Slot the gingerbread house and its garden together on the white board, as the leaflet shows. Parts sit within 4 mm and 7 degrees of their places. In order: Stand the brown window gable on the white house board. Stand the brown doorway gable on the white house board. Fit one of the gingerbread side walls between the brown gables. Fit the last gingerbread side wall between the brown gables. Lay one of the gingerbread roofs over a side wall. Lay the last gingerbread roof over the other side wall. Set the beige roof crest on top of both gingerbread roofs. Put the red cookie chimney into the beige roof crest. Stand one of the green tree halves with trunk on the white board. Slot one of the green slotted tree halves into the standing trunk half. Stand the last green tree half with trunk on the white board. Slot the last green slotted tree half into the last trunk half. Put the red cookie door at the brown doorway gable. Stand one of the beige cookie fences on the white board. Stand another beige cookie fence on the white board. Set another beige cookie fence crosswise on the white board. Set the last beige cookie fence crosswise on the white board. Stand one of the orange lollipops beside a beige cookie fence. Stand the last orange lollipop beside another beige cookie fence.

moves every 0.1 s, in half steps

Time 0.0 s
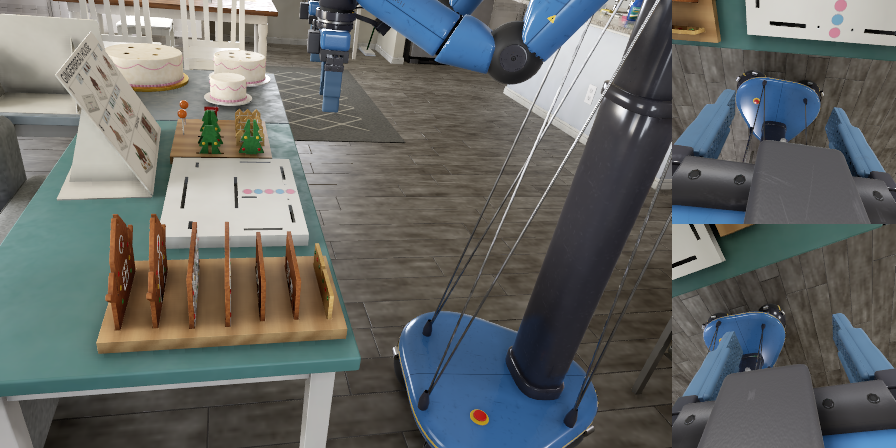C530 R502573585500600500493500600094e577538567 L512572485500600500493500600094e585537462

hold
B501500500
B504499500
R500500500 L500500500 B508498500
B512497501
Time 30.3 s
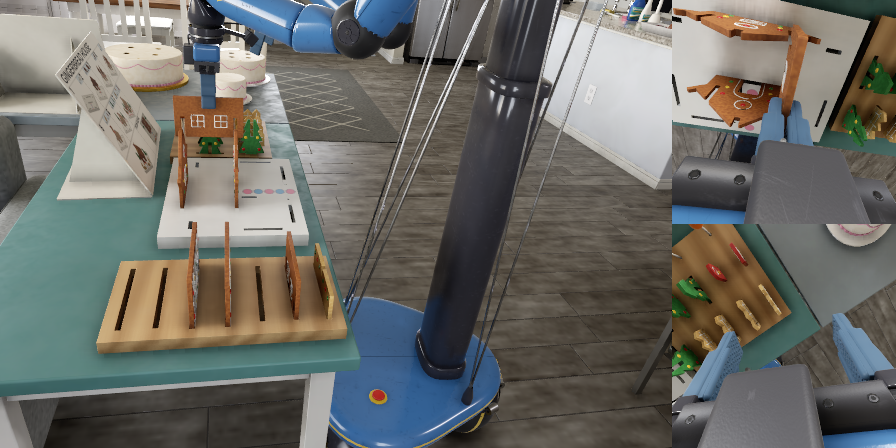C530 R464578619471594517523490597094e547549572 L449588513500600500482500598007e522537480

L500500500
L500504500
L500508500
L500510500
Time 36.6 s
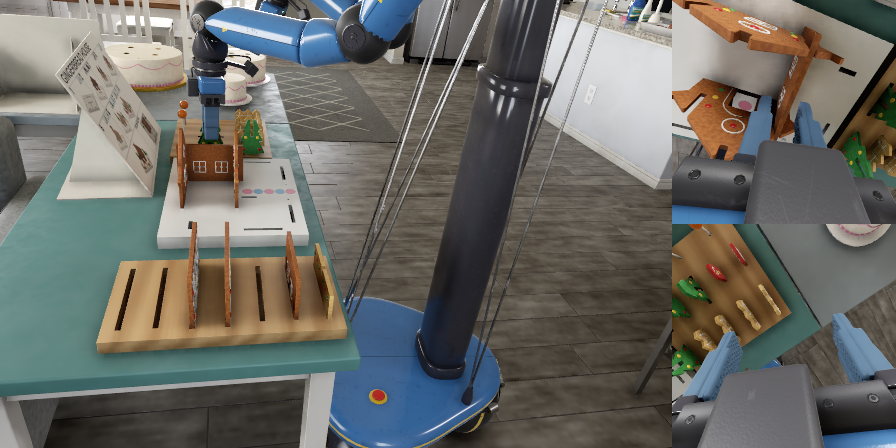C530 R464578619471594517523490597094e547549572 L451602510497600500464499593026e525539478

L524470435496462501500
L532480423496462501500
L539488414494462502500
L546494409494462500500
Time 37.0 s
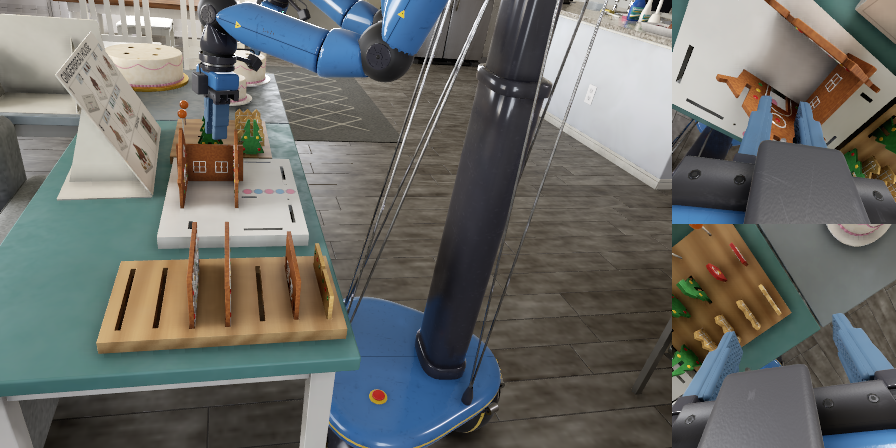C530 R464578619471594517523490597094e547549572 L457597494496600496439501579026e535544470

L550500408496462500500
L553506406496462501500
L556510403494462502500
L557514405494462502500
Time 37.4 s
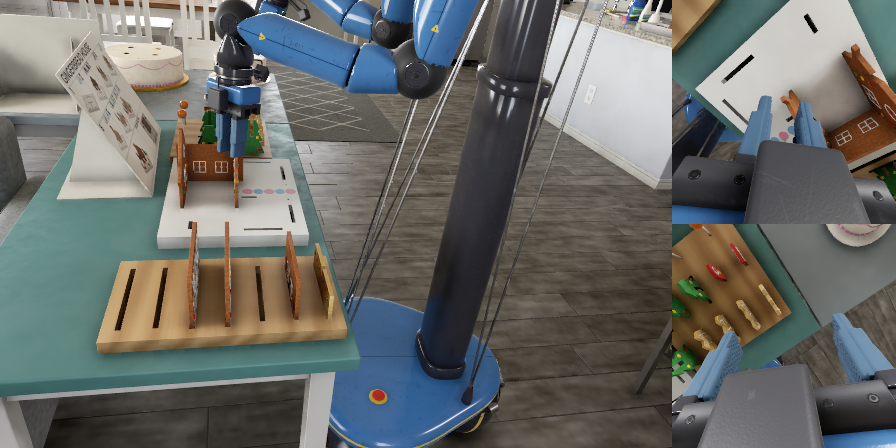C530 R464578619471594517523490597094e547549572 L469598473496600492419502558026e549548463

L558516406494462500500
L558518406496462500500
L558518406496462501500
L559520408494462502500
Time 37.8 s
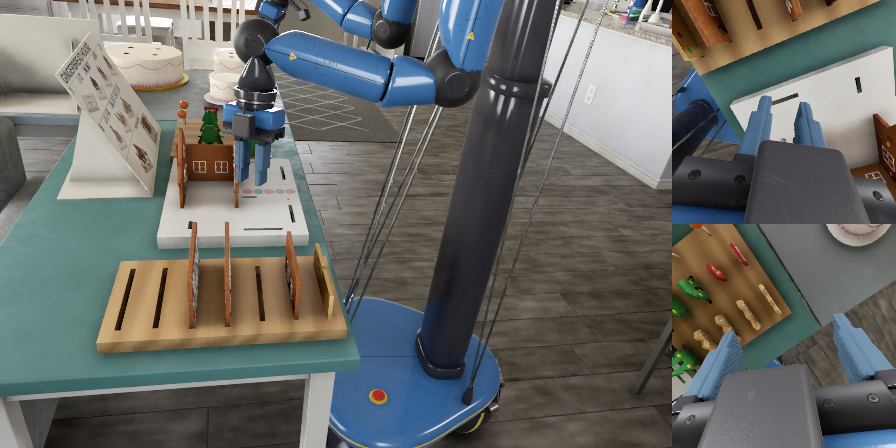C530 R464578619471594517523490597094e547549572 L482602452498599489405502532026e563549461

L557522411494462502500
L555522414494462502500
L552520418494462502500
L546520426494466502500
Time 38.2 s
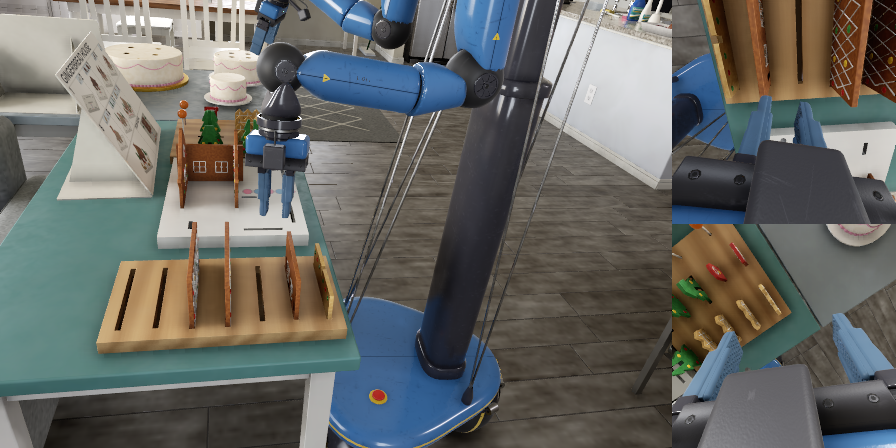C530 R464578619471594517523490597094e547549572 L494606433501599486400501503026e571549463

L542518436494468500500
L532516449496474500500
L521514462498482501500
L512510480498490501500
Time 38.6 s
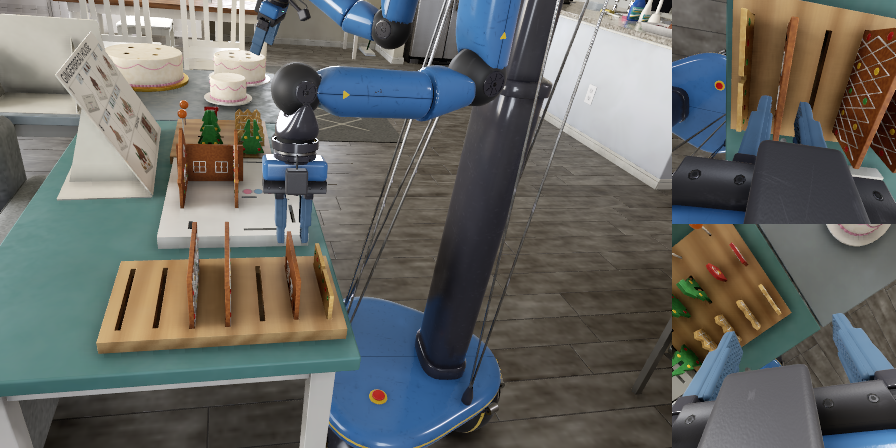C530 R464578619471594517523490597094e547549572 L502610421503599484401500483026e572549465

L504506494
hold
hold
L499514498
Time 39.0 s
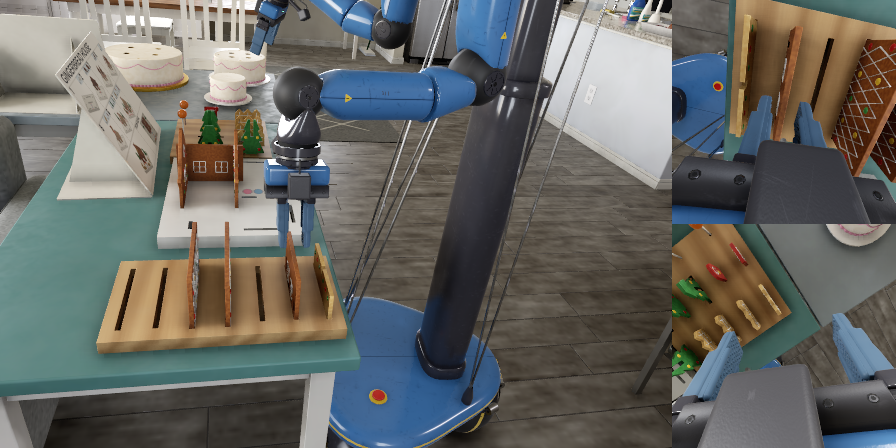C530 R464578619471594517523490597094e547549572 L502611421503599483402500482026e572549465

L499528496
L500532494
L500528494
L500520496
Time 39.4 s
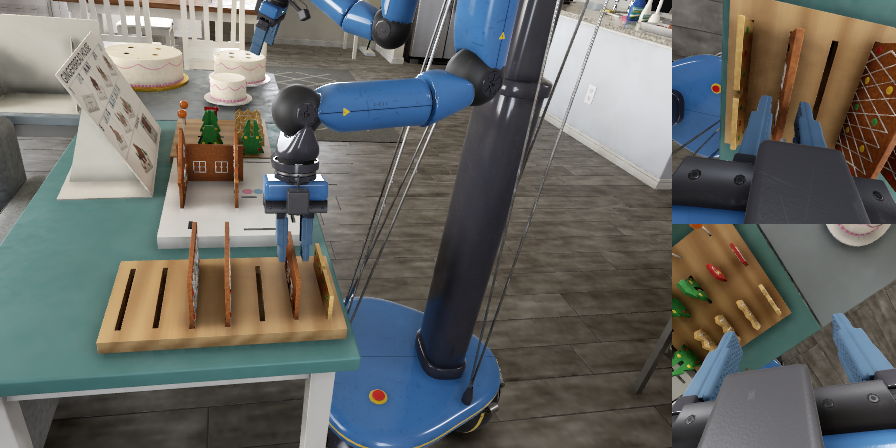C530 R464578619471594517523490597094e547549572 L502617420503599483402500482026e571549464

L501512497
hold
hold
L500500500500500500482
L500500500
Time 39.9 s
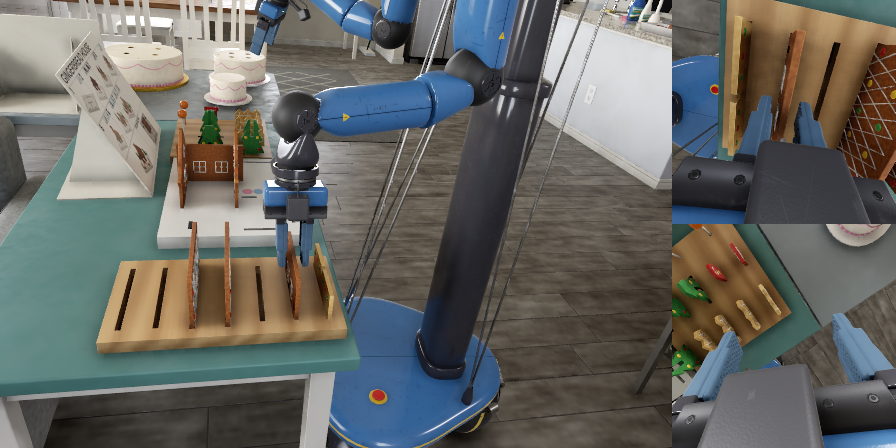C530 R464578619471594517523490597094e547549572 L502619419503599483402500482026e571549464

hold
hold
hold
hold
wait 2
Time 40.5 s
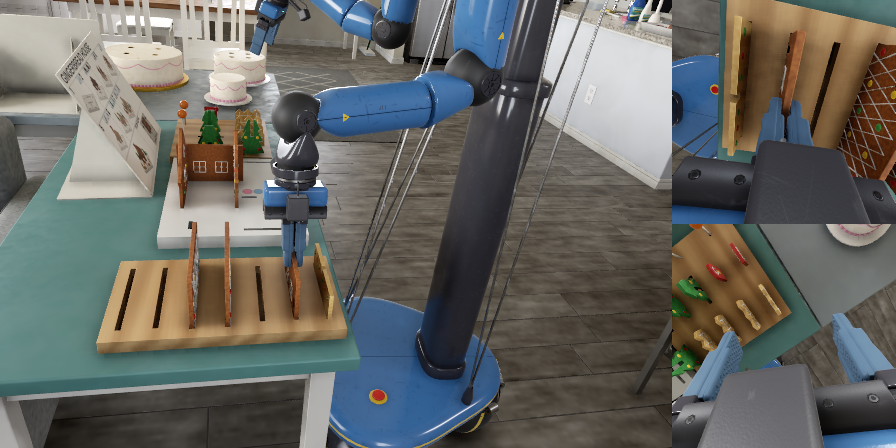C530 R464578619471594517523490597094e547549572 L502619419503599483402500482007e571549464

L500486500
L500472500
L500458500
L499448503
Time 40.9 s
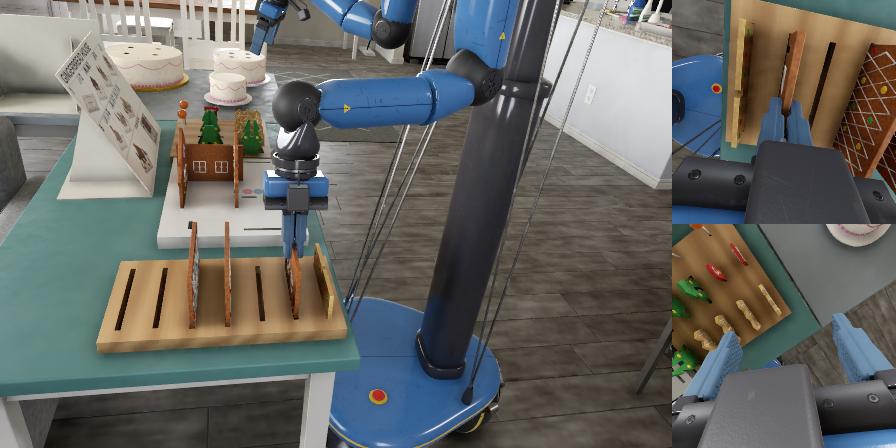C530 R464578619471594517523490597094e547549572 L502614419503599483402500482007e572549465

L494446511500508500500
L486450520500518500500
L481454529500524500500
L476456537500530500500
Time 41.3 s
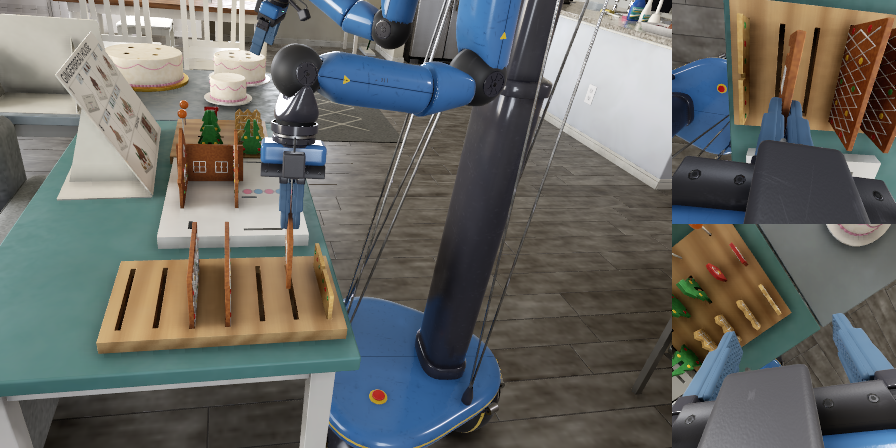C530 R464578619471594517523490597094e547549572 L499602423501598483400500494007e572549464

L471458546500534500500
L466460550500536500500
L463464553500536500500
L460468557500538500500
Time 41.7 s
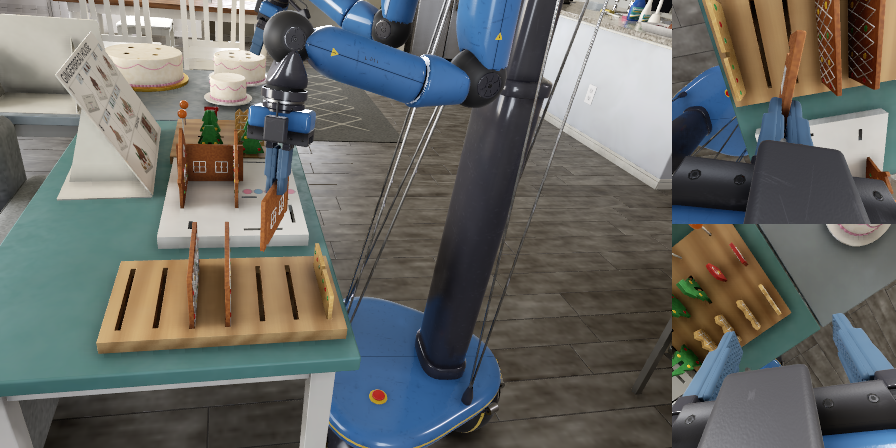C530 R464578619471594517523490597094e547549572 L492593434496598482402500521007e571549462

L459472561500538500500
L458476564500538500500
L454480563500538500500
L454484563502538499500
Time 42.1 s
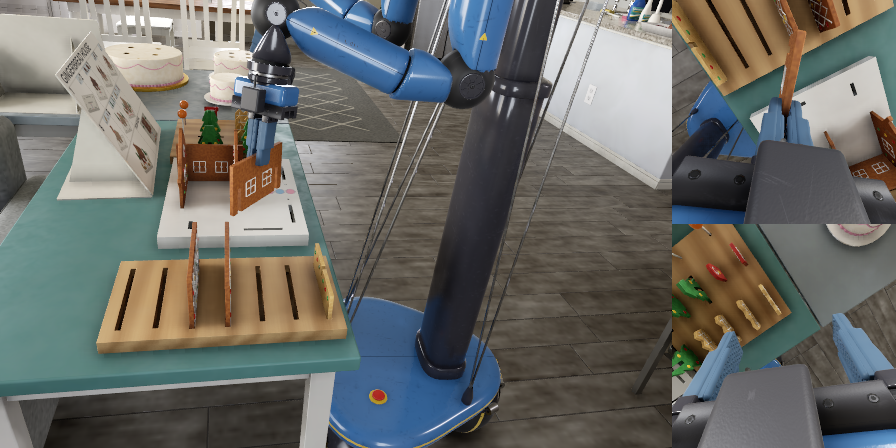C530 R464578619471594517523490597094e547549572 L482588448491598483413500548007e565549461

L454488563502538499500
L453492566502538499500
L452494564502538499500
L454496563502538499500
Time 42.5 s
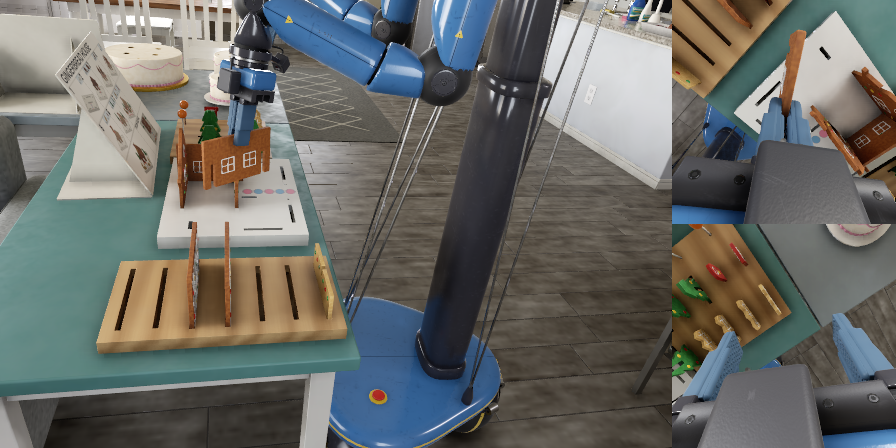C530 R464578619471594517523490597094e547549572 L473586461488598487428501569007e556549461

L457498560501538502500
L458498557501538502500
L459500555502538499500
L462500551502536499500
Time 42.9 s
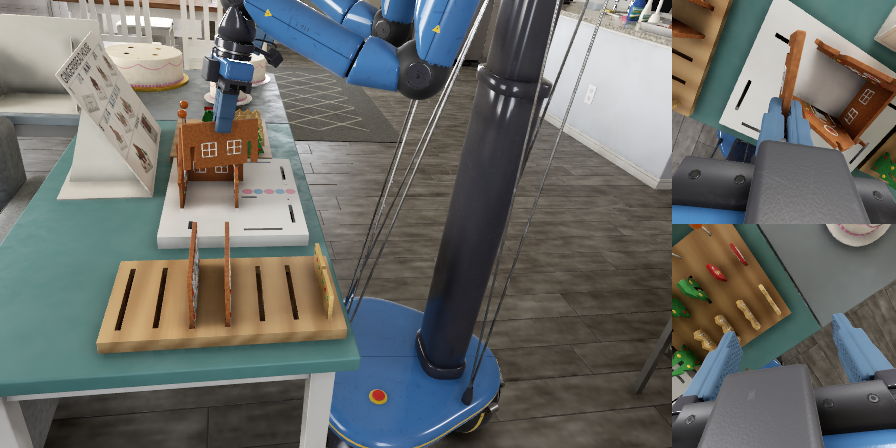C530 R464578619471594517523490597094e547549572 L462586476485599492455500589007e547548464

L466500545500534500500
L470502540500532500500
L476502533503526501500
L482500524503520501500
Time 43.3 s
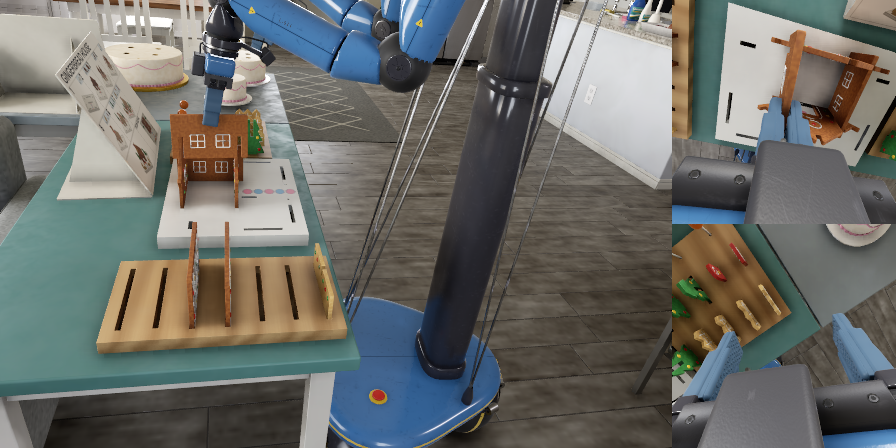C530 R464578619471594517523490597094e547549572 L455587485483599496477500597007e541546467

L490502513500512500500
L497504503
hold
L502500499
